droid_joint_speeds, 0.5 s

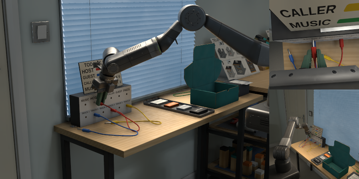R joints -47 71 41 -19 52 52, 679 483 108, 37 2 -93, 7 -100 0, 14. Torso joints 438. Base. Camera -649 1479 552, 72 -65 -23, -67 -74 -1

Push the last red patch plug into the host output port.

[0.04, 0.10, -0.21, -0.02, 0.05, -0.05, 1.00, 0.000, -0.001, 0.000, 0.002]
